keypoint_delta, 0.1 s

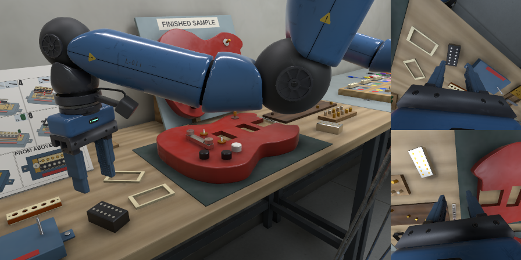R 309 244 866, 0 100 0, -75 0 -66, 48. L -188 237 427, 0 100 0, -50 0 -86, 48. Base. Camera 340, -2 35 94, 100 5 0

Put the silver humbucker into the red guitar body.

R551500494499501501500500499 L500500500 B500500500
